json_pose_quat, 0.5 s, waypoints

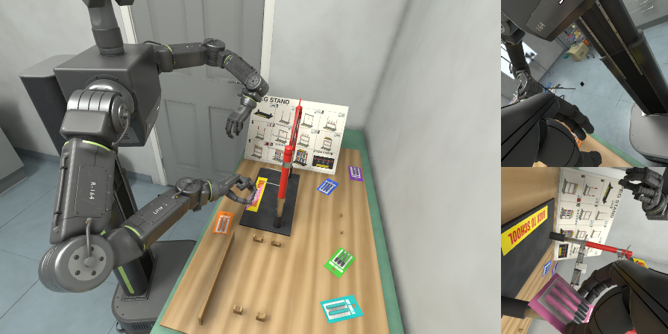R 422 -181 160, 87 -23 -45, 36 90 23, 32, tips 13 17 104, 19 61 105, 5 61 105, -8 36 47, -18 35 42. L 381 113 212, -6 -6 -100, 73 68 -9, 21, tips 12 -23 105, 20 -57 106, 5 -57 105, -8 -34 55, -18 -33 50. Base. Camera 348 -750 706, 9 79 -60, 100 -9 4
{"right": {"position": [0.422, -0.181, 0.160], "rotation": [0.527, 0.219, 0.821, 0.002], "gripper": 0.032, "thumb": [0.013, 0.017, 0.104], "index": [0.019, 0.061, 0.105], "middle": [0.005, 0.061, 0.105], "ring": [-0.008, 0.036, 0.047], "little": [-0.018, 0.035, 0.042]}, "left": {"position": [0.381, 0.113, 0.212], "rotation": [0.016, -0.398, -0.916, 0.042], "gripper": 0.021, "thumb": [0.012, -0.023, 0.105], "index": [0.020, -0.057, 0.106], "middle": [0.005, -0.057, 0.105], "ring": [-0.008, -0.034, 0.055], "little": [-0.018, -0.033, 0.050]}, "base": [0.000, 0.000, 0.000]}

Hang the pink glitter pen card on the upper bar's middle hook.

{"right": {"position": [0.413, -0.074, 0.218], "rotation": [0.668, 0.161, 0.723, -0.072], "gripper": 0.017, "thumb": [0.014, 0.042, 0.096], "index": [0.019, 0.048, 0.102], "middle": [0.004, 0.049, 0.101]}, "left": {"thumb": [0.012, -0.022, 0.105], "middle": [0.005, -0.056, 0.105], "little": [-0.018, -0.033, 0.049]}}
